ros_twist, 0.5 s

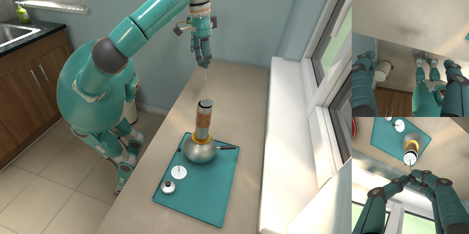R 516 -237 471, 17 0 -98, -34 94 -6, 3, tips 0 -11 145, 12 11 147, -12 8 147. L 447 239 335, 0 0 -100, 0 -100 0, 126, tips 0 75 145, 12 -74 147, -12 -74 147. Base. Camera 516 -869 792, -11 74 -67, 99 15 0

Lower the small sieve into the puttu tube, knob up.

right_twist: {linear: {x: -0.014, y: 0.006, z: -0.020}, angular: {x: 0.00, y: 0.00, z: 0.00}}
right_gripper: {position: 0.000}
right_thumb: {thumb_x: 0.000, thumb_y: 0.000, thumb_z: 0.000}
right_index: {index_x: 0.000, index_y: 0.000, index_z: 0.000}
right_middle: {middle_x: 0.000, middle_y: 0.000, middle_z: 0.000}
left_twist: {linear: {x: 0.000, y: 0.000, z: 0.000}, angular: {x: 0.00, y: 0.00, z: 0.00}}
left_gripper: {position: 0.126}
left_thumb: {thumb_x: 0.000, thumb_y: 0.000, thumb_z: 0.000}
left_index: {index_x: 0.000, index_y: 0.000, index_z: 0.000}
left_middle: {middle_x: 0.000, middle_y: 0.000, middle_z: 0.000}
cmd_vel: {linear: {x: 0.000, y: 0.000}, angular: {z: 0.000}}
